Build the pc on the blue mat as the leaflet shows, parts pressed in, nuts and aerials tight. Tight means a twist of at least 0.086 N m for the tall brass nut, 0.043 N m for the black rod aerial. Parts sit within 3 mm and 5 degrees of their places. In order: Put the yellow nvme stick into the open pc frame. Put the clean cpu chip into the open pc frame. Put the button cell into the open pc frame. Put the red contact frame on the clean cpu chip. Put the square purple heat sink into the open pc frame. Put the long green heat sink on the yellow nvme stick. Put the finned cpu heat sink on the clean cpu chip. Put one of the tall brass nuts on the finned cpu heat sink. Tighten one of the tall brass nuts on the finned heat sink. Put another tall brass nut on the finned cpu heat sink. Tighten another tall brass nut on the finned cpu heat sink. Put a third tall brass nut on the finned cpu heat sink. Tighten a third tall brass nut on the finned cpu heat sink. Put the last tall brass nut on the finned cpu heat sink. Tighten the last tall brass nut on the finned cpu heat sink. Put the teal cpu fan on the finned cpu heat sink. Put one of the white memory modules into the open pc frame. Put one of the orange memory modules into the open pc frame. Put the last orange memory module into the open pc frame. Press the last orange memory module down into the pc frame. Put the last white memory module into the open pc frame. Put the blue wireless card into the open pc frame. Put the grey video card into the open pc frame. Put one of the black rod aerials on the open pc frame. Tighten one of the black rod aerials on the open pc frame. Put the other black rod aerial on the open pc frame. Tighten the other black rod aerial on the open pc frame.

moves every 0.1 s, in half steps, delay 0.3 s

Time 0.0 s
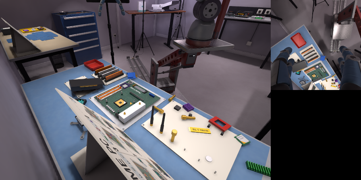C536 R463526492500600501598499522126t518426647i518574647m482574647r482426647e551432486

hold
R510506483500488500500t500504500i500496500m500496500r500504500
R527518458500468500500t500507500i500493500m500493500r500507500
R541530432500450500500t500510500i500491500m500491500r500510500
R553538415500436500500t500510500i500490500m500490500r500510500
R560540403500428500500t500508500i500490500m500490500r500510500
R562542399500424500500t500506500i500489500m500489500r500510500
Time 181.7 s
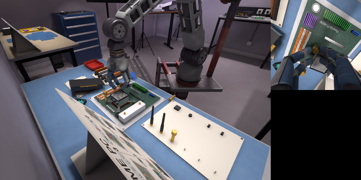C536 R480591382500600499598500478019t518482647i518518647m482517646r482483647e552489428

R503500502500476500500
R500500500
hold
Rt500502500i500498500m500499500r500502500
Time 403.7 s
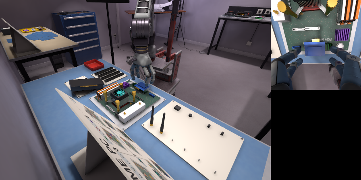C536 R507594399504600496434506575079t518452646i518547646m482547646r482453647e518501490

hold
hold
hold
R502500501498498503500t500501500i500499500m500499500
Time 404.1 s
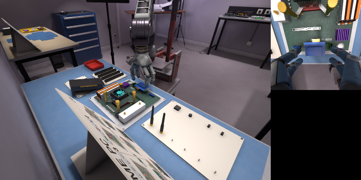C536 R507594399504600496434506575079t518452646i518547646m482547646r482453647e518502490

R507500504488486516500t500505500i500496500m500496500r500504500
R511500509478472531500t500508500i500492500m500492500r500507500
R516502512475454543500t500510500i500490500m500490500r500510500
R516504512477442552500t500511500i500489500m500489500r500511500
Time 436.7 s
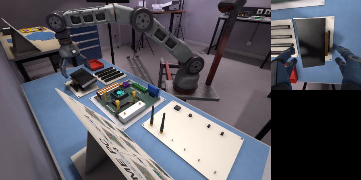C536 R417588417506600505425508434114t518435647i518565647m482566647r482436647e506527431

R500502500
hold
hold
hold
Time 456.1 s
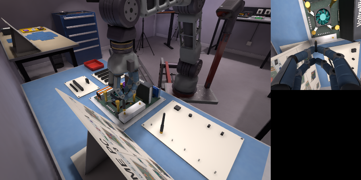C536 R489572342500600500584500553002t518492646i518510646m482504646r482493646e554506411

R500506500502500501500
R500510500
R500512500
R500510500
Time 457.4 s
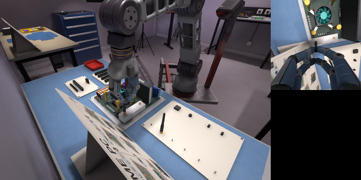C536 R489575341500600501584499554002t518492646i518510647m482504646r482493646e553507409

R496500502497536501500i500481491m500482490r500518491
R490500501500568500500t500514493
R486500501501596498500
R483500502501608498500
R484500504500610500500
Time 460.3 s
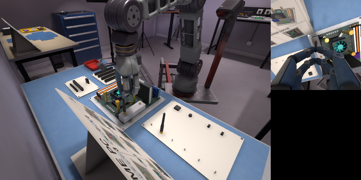C536 R491575347500600500466500594002t519491646i518509646m482504646r482493646e556504414

R495500493501566498500
hold
hold
hold
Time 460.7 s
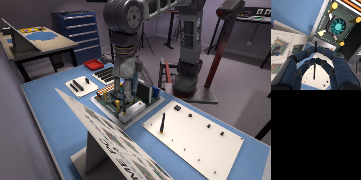C536 R491575343500600499544500590002t518491646i518509646m482504646r482493646e555505412

R501500503500494500500t500508497i499491497m500490496r500509496
R501500505500482500500t500501500i500499500m500499500r500501500
R506500510502446501500t500499500i500501500m500501500r500499500
R504500516502408501500
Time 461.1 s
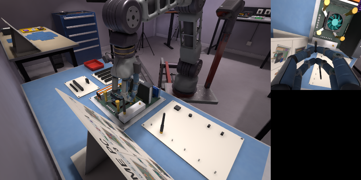C536 R491575343500600499553500585001t518491646i518509646m482504646r482493646e555505412

R503500518499390502500t500500499i500501499m500500499r500500499
R499502518499388502500t500500499i500502499m500501499r500499499
R495500518500386500500t500498499i500504500m500503500r500497500
R491500516500386500500t500498499m500503500
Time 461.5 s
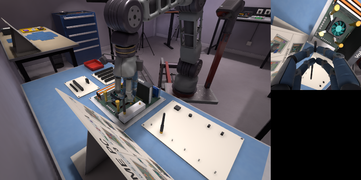C536 R492575345500600500518500598005t518488647i518510647m482506646r482492646e556505413

R488500514499388502500t500498499
R487500511499388502500t500499500m500502500r500498500
R484500507500388500500t500501500m500505500r500498500
R484500504500386500500r500498500
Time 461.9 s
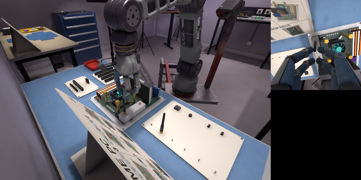C536 R491575349500600500439500579011t519486646i518513646m482508646r482489646e556504415

R482500499499386502500
R483500497499388502500t500500501m500502501
R483502493499388502500
R485500489499386502500
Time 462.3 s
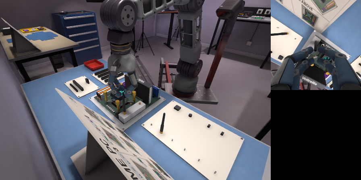C536 R488575350501600500400501508011t519486646i518514646m482512646r482487646e555504415

R489500487500386500500
R492500486502388501500
R495500485499388502500
R498500483499386502500
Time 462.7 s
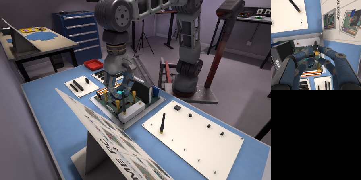C536 R484576349500600499427500431011t519486647i518514646m482514647r482487646e552506413

R501500482499386502500
R505502482500388500500
R508500486500388500500
R510500487499388502500
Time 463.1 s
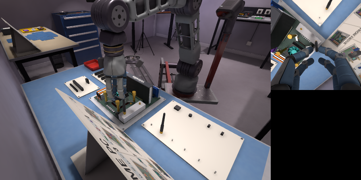C536 R483575346500600500502500400012t519486647i518514646m482514647r482487646e550507411

R513498489499388502500
R517500491499386502500
R518500497499386502500
R516498500499388502500
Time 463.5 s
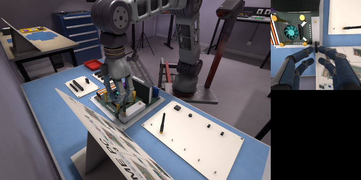C536 R484575342500600500575500434012t519486647i518514646m482514647r482487646e550508409

R517500503500388500500
R516500504500394500500
R509500505500434500500
R503500502500476500500
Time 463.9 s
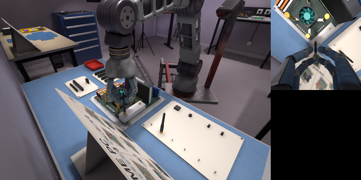C536 R488575341500600499599500512012t519486647i518514646m482514647r482487646e552507410

hold
hold
R498500499t500502500i500499501m500498500r500501501
R499500497501502503500t500506500i500496501m500494500r500504501
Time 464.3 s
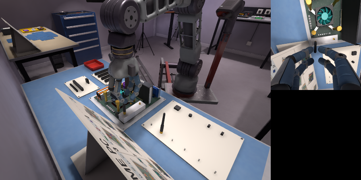C536 R490575342501600500581500558012t519486647i518514646m482514647r482487646e554506410

Ri500495500
R501500498500502500500t500506500i500493500m500494500r500506500
R500502500500506500500t500500499i500493499m500494499r500506499
R498502499500510500500t500505498i500495498m500496498r500505498
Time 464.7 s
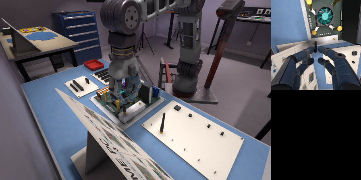C536 R490575342499600500582500558007t519489647i518512647m482511647r482488647e554506410

R498500499500520500500t500510495i500488494m500490495r500510495
R495500497500534500500t500516493i500482490m500483491r500517491
R490500497500564500500t500516492i500480489m500482490r500517490
R486500497498592499500r500517491
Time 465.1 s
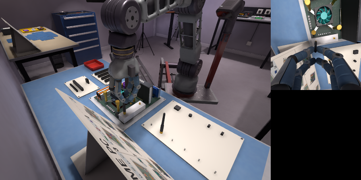C536 R490575342499600500585500553003t519490647i518510647m482506646r482493646e554506410

R485500498498606499500t500515493i500480490
R484500500500610500500
R484500504500612500500
R484500507498612499500
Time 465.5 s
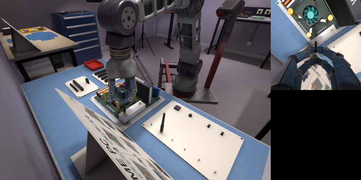C536 R487576341499600500600501503001t519492647i518509647m482505645r482494645e552507409

R487500511498610499500
R488500514501610498500
R491500516501610498500
R496500516500610500500
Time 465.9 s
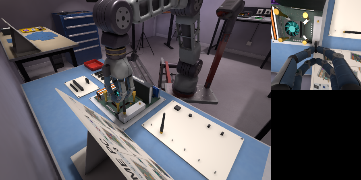C536 R484576342499600500570500429001t519492647i518509647m482505645r482494645e551508409

R497498517500612500500
R501498519500612500500
R504500516500610500500
R507500516500610500500
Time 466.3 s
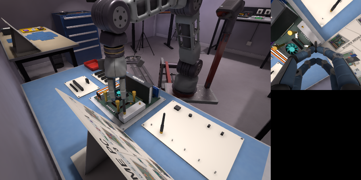C536 R483576345500600500496500400001t519492647i518509647m482505645r482494645e550507410

R510498515500610500500
R512500511500610500500
R514500508498612499500
R515500506498612499500
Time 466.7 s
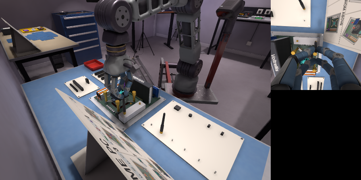C536 R485576348500600500425500434001t519492647i518509647m482505645r482494645e552506413

R517500503500610500500
R516498500501610498500
R515498495501612498500
R514500492501612498500
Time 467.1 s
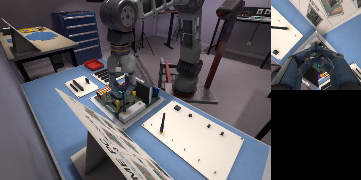C536 R488576349499600499401499510001t519492647i518509647m482505645r482494645e555504415

R512500491500610500500
R509500489500610500500
R505500487500610500500
R503500486501612498500
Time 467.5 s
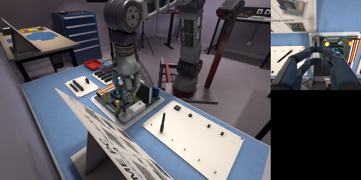C536 R491576348500600500440500580001t519491647i518509647m482505645r482494645e556504415

R500500484499612497500
R496500486498604499500
R498500492500564500500
R501500498500524500500t500513494i500483491m500486493r500514493
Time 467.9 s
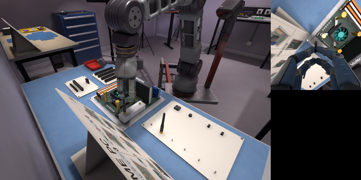C536 R491576344500600500517500599001t519491647i518509647m482505645r482494645e556504413

Rt500511495i500485492m500488494r500512494
Rt500510496i500487494m500490495r500510495
Rt500508496i500489495m500491496r500509496
R502500501500494500500t500503499i500496499m500497499r500503499
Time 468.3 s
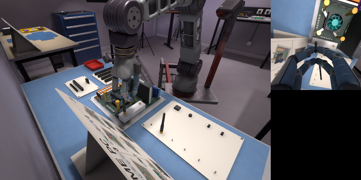C536 R491576343499600499554501584001t518491647i518509647m482505645r482494645e555505412

R503500502502482501500t500500499i500500501m500500499r500501500
R505500507502444501500t500499500i500501500m500501500r500499500
R504500514500408500500
R502500517500392500500i500501499m500501500r500499499
R499500518500388500500t500498500i500503500m500502500r500497500
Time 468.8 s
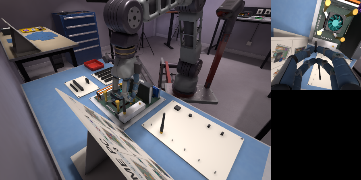C536 R491576343499600500549501587004t519490647i518510647m482506646r482493646e555505412

R496500516502386501500t500496499i500504500m500505500r500495500
R491500516502386501500
R488500514500388500500t500499500m500504501r500496501
R487498511500388500500m500503501
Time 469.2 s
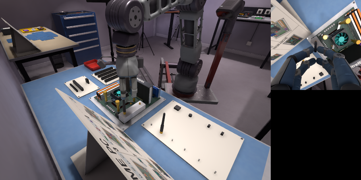C536 R492576346500600500477500597007t519488648i518511647m482508646r482492646e556504414

R484500507499386502500t500501500
R484500504499386502500
R481500501500386500500
R483500497502388501500
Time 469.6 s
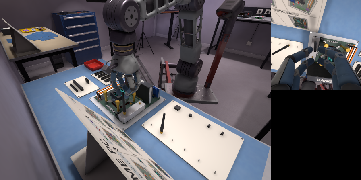C536 R489576349500600500412500548013t519485647i518514647m482513647r482487646e556504415

R483502493502388501500
R485500489500386500500
R488500489500386500500
R492500486499388502500
